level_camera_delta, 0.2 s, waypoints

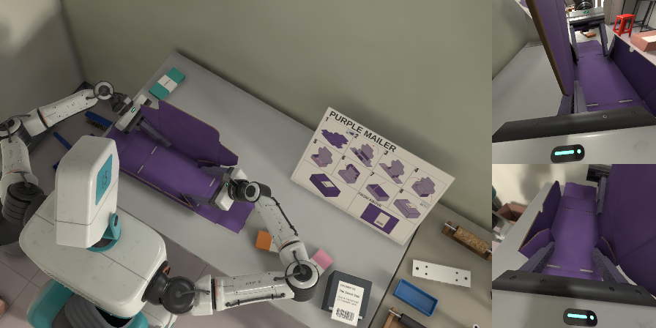R 1 1659 686, -68 64 36, 47 0 88, 97. L -100 1648 825, 78 45 -43, -48 0 -88, 2. Base. Camera 1686, 9 91 42, 100 -9 0

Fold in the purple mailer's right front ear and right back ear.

R491499505500500500501 L501503499500499500498 B500500500
